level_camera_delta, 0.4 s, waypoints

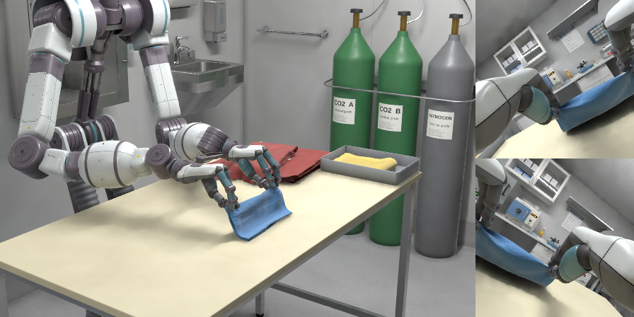R -18 676 1773, 54 74 -39, 60 -67 -44, 0, tips 22 44 154, 31 63 155, 6 64 154. L 99 672 1936, 55 74 -39, -60 67 44, 0, tips 22 -46 153, 29 -67 156, 6 -63 154. Base. Camera 764, 0 29 96, 100 0 0

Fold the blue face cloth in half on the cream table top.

R498499498507500510500t502523492i499488495m500494497 L498500499508500510500t501482494i499516494m500504497
